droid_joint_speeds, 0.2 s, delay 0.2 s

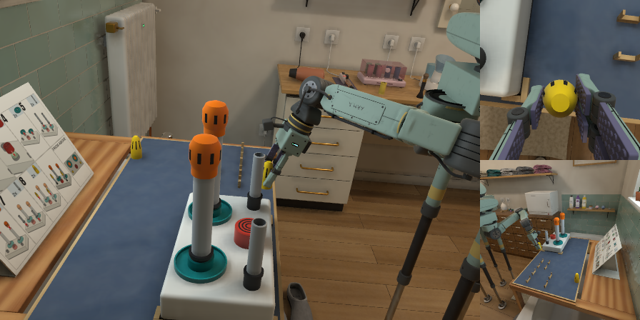R joints -79 107 79 130 90 76 -62, 664 74 104, 38 4 -92, 11 -99 0, 33. Torso joints 576. Base. Camera 739 969 603, 0 -89 -46, -100 -4 8

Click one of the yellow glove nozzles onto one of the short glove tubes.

[0.09, -0.04, -0.53, -0.39, -0.27, 0.58, 0.14, 0.82, -0.004, 0.000, 0.000, 0.00]
